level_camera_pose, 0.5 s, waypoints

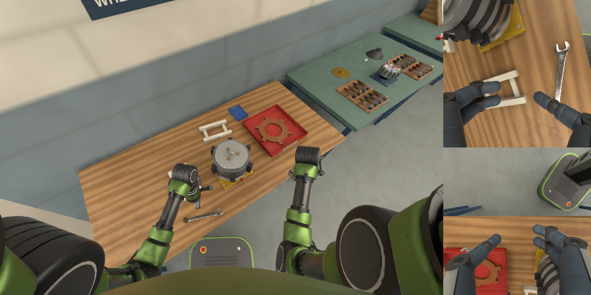R 365 793 353, 0 100 0, -79 0 -61, 52, tips 0 -35 145, 12 34 146, -12 34 147. L -114 859 274, 6 94 34, 13 33 -94, 47, tips 0 33 130, 12 -31 131, -12 -31 131. Base. Camera 1817, 0 85 52, 100 0 0
R591698338500600500421500439052t500500500i500500500m500500500 L472715319506594534513533406047t500500500i500500500m500500500 B500500500

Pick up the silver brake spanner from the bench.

R591698338500600500421500438053i500501501 L453736291496600504567506426047t500501500
